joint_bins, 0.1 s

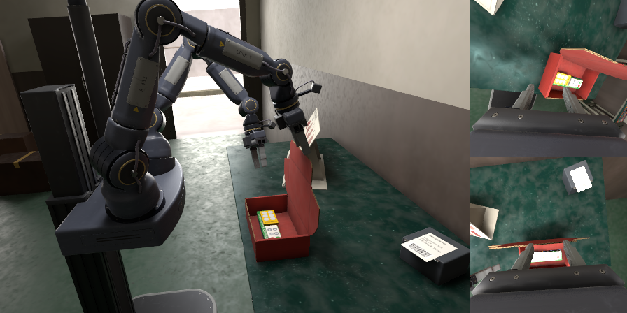R joints -39 32 -28 92 -13 45 21, 549 -114 326, 34 0 -94, 0 -100 0, 60. L joints 4 36 3 109 9 29 5, 462 121 177, 11 -44 -89, 25 -86 45, 59. Torso joints 572. Base. Camera 301 -892 622, 6 93 -37, 99 -9 -6

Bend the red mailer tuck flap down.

128 128 128 128 128 128 128 140 134 128 128 126 138 130 135 136 128 128 128 128
